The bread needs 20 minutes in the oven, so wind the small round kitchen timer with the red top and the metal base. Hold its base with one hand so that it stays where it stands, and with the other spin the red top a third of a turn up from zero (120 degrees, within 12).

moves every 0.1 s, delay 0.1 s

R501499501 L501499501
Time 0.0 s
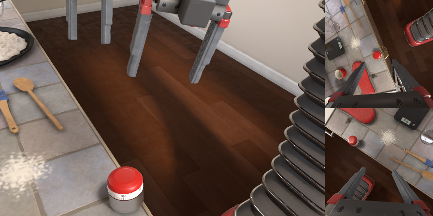C534 R464566416495595469416512552080e501516471 L502555359474595518595522520080e567502356

R503502496498499501500e501508495 L499502501499501499500
R506505488494496502500e508523487 L494505502497502498500e488499506
R508510478490494504500e519540474 L489510502495503497500e479500509
R511516471487492504500e525548467 L485515502493504496500e473502514
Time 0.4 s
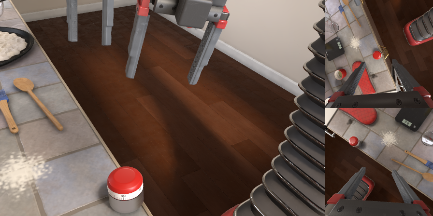C534 R465567414494594467414512550080e502518470 L501556359475595517596521519080e566502356

R514521467485491505500e531550462 L483519502492505495500e470503517
R518526465484491506500e537551461 L482524503491506495500e466504518
R521528463482490507500e540552462 L481527502491507494500e465507521
R523531462481490508500e539554467 L482531503490507494500e466509523
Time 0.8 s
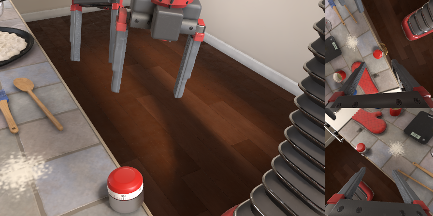C534 R469573403494587450409515539080e511533459 L496563359482598511598517512080e558503361

R523533462481490509500e536556475 L484533502490507494500e465512523
R523534462481490510500e523539488 L486535503490506494500e468514523
R524534463481491511500 L488536502491506494500
R524532463480491512500 L489538503492506494500
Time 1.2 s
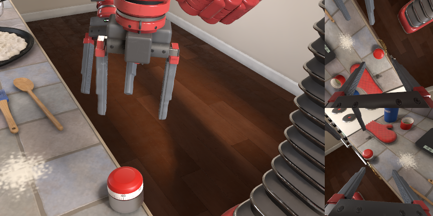C534 R476585391493574433404514525080e523550450 L490574360489599503599511503080e548506367

R525531463480493513500 L491537501492506494500
R523532466482493512500 L493534501493505494500
R521529470484494510500e519558503 L494531501493505495500e478519517
R518524477487495508500e512556507 L497526501495504496500
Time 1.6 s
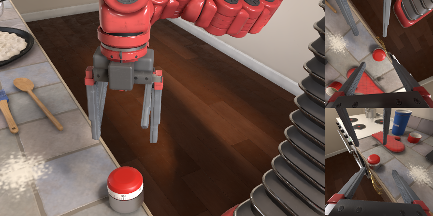C534 R483595380492557418401505514080e536561448 L487586360496600496600504496080e539509374

R513517483489497507500 L498520500496503498500
R509508490 L499511500
hold
R502500499 L501500501499500500500
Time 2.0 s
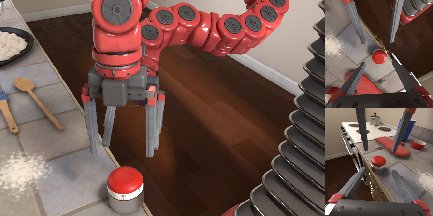C534 R487601374491548412401500510080e540575450 L486592360499600492600500493080e535514377

hold
hold
L501499501
hold
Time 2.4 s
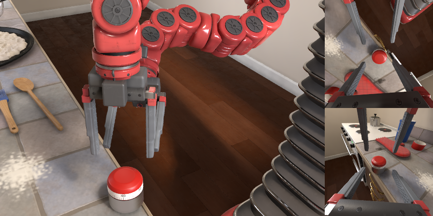C534 R487601374491547412401500510080e541576450 L486593360499600491600500493080e534514378

R501498501
R502497501 L503497502
hold
hold
hold
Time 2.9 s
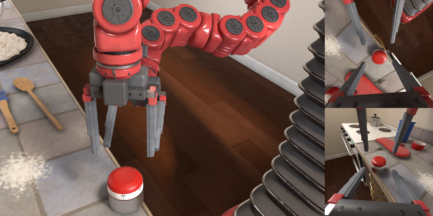C534 R488601374491547412401500510080e541576450 L486592360499600491600500493080e535514378

hold
R500506493498500500500e498500500 L502505500e499512500
R500514484496499501500e493509503 L503513500e499518500
R499523472492499501500 L503524499
R500529464491499501500 L504531498
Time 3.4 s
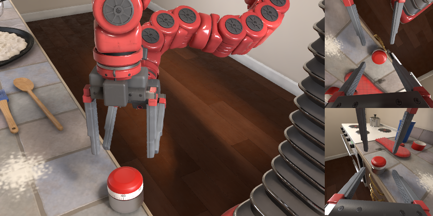C534 R487603371491545411400500510080e539578450 L486594360499600491600500493080e535518377

R498527464491500501500 L502529498
R499522468492501501500 L502524498
R500517477 L502518499
R500512484496501500500 L503513500
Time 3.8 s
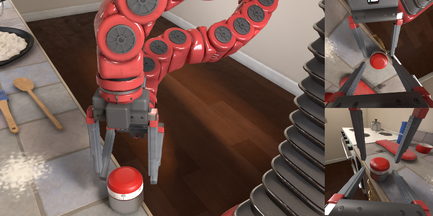C534 R487611361492537407400500509080e535581452 L486603359499600491600500493080e534522377

L502507501
R500503497
R501500500500500500500
hold
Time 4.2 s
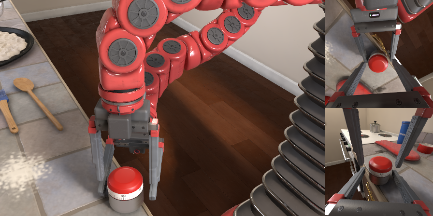C534 R486614356491534406400500510080e531581453 L487606359499600491600500493080e534524377

hold
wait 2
R502498500
hold
hold
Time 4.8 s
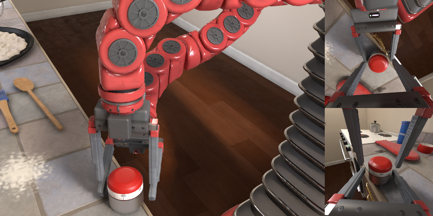C534 R486614356491534406400500510080e530581453 L487606359499600491600500493080e534524377

hold
hold
R501498501500500500460 L501499501500500500460
R501498501500500500460 L501499501500500500460
R501498501500500500460 L501499501500500500460
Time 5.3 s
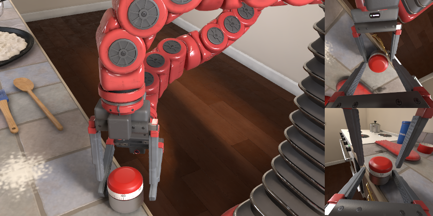C534 R487614356491534406400500510072e531581453 L487606359499600491600500493080e534524377

R501498500500500500460 L502499501500500500460
R502498500500500500490 L502498501500500500460
R502498500500500500490 L502498501500500500490
R501498500500500500490 L502498501500504500490
L501498501500512500490
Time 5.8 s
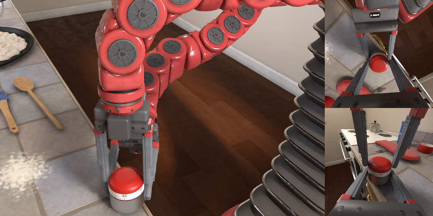C534 R487614356491534407400500510061e531581452 L487607359500600491600500493061e534524377

R501498501 L501498502500523500500
L501498502500536500500
L501498502500545500500
L501498501500550500500
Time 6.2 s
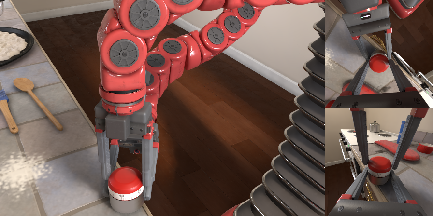C534 R486614356490534407401500510061e531581452 L487607359498600491597500474061e535524377

L501498501500551500500
L501498501500552500500
L501498502500552500500
L501498502500552500500
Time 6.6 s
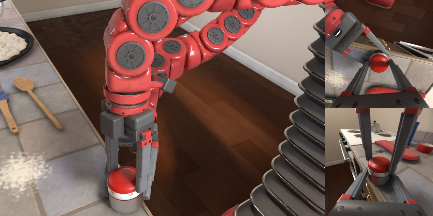C534 R486614356490534407401500510061e531581453 L487607359494600494569500428061e538524374

L501498502500552500500
L501499503500552500500
L501499503500553500500
L501499503500553500500
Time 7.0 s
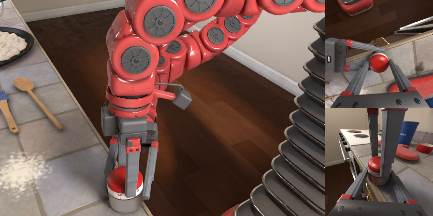C534 R486614356490534407401500511061e531581452 L487606359492600498521500402061e540525372

L500498503500551500500
L500498503501547500500
L500498503501539500500
L500498504501531501500
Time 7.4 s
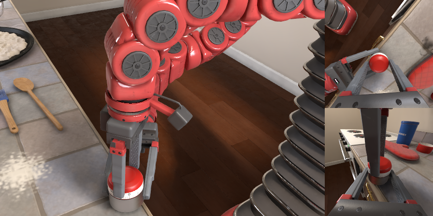C534 R486614357490534407401500511061e531581453 L487607358492600502466499406061e539527371

L501498504501521501500
hold
L502498504501506500500
hold
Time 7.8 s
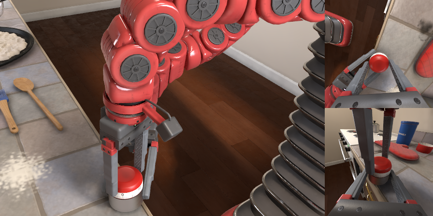C534 R486614357490534407401500511061e531581453 L487606358493600504442499419061e539527370

hold
hold
R501498501500500500500 L502498501500500500500
hold
hold
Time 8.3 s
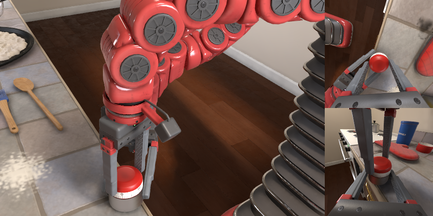C534 R486614357490534407401500511061e531581453 L487606359493600505440499420061e539527370

hold
R501499501500500500519 L502499501500500500519
hold
hold
hold
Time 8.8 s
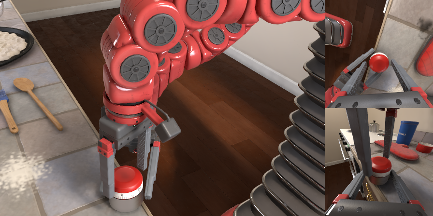C534 R486614357490534407401500511076e531581453 L487606359493600505440499420079e539527370

R501498501 L502498501
R503495506501499500500 L502493502
R505491512503499500500 L502486502
R507485523507499500500 L503476501
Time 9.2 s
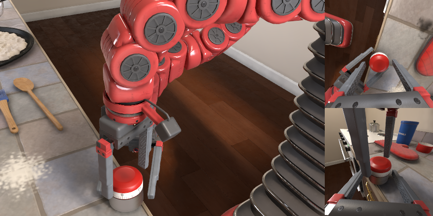C534 R486614358490535407401500510080e531581453 L487606359493600505440499420080e539527370

R507480532511499499500 L505468498
R506474540516499499500 L505460496
R506467544520500497500 L505453493
R504463542521501497500e504476491 L505452491e501466492
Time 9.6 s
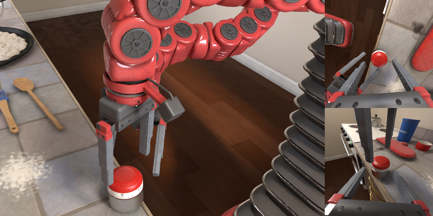C534 R488608367492546411400499509080e538579450 L488596358493600505440499420080e540523369

R503464536519501497500e500461486 L505457491e500466493
R503471524515500498500e497466488 L506470493
R503481513e498473491 L504481496
hold
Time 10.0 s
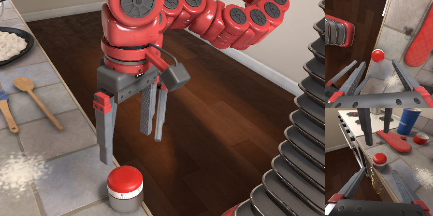C534 R489598378492562422401500510080e540569446 L489584355493600505440499420080e541514367

R501496502 L501497500
hold
R500498501500500500500
hold
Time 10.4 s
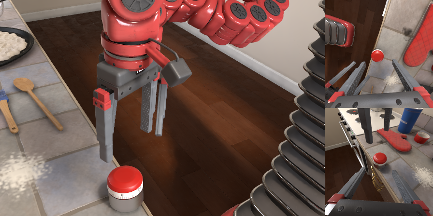C534 R489596379493564424400500510080e540566445 L489583354493600505440500420080e541512367

hold
hold
L502499501
R501500501
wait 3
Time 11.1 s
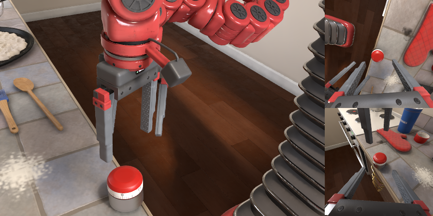C534 R489597379493564424400500510080e540566445 L489583355493600505440499420080e541512367

hold
hold
hold
hold
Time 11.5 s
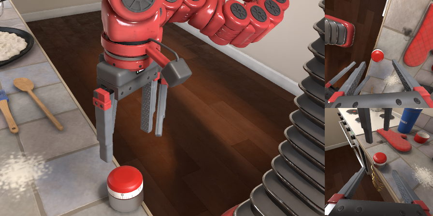C534 R489597379493564424400500510080e540566445 L489583354493600505440499420080e541512367

hold
hold
hold
hold
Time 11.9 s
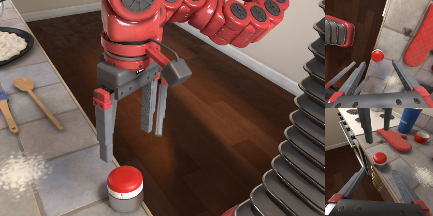C534 R489597379493564424400500510080e540566445 L489583354493600505440499420080e541512367

hold
hold
hold
hold
